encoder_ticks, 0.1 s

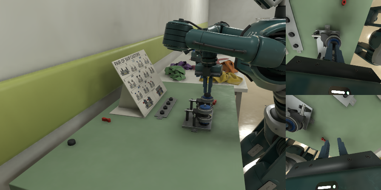R joints 101 55 -95 134 -82 89 -147, 319 -180 999, 0 0 -100, 71 -70 0, 27. L joints 102 10 -99 122 97 -78 11, 269 -21 970, -1 0 -100, -99 16 1, 9. Torso joints 400. Base. Camera 213 946 1290, 34 -88 -34, -94 -35 -4
3197,2670,973,3571,1111,3060,381,27,3209,2160,926,3431,3153,1160,2174,9,400,0,0,2048

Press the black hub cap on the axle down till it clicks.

3197,2670,973,3571,1112,3060,381,27,3211,2205,932,3429,3152,1169,2190,9,401,0,0,2048
